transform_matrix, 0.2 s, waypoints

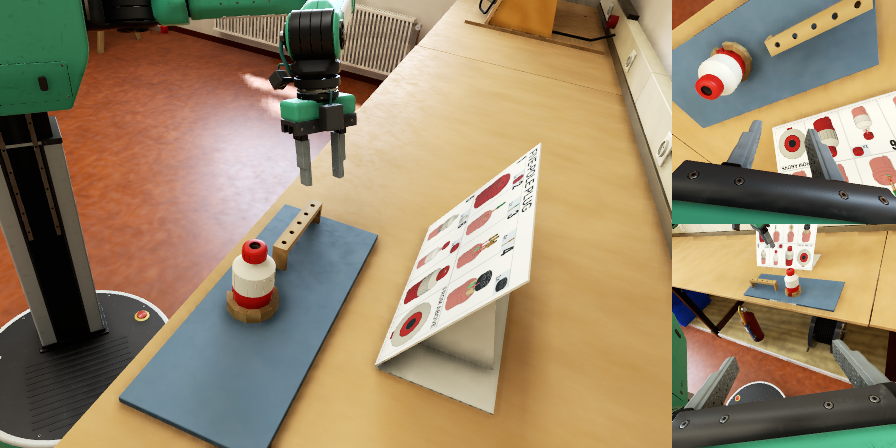R 371 -232 366, 27 80 -54, 94 -34 -4, 110. L 578 424 234, 30 2 -95, -7 100 0, 51. Camera 1153 49 652, -65 47 -60, 50 86 13
right matrix: 0.210 0.940 0.268 0.371 0.495 -0.339 0.800 -0.232 0.843 -0.036 -0.536 0.366; gripper: 0.110
left matrix: -0.952 -0.072 0.299 0.578 -0.068 0.997 0.022 0.424 -0.300 0.000 -0.954 0.234; gripper: 0.051

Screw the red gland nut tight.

done
